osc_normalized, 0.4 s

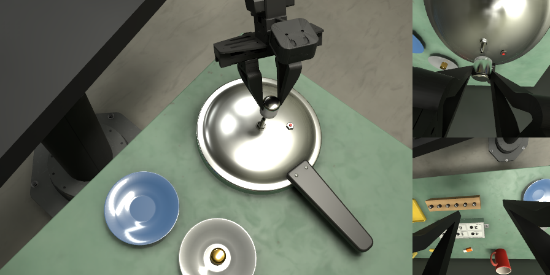R 347 -340 200, 1 -6 -100, -3 100 -6, 66. L 510 88 111, 45 -39 -81, 67 74 1, 27. Camera 568 -229 649, -18 36 -92, 84 53 4

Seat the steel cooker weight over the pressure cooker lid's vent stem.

[0.000, 0.000, 0.000, 0.000, 0.000, 0.000, -1.00, 0.000, 0.003, -0.018, -0.003, -0.009, 0.000, 0.48]
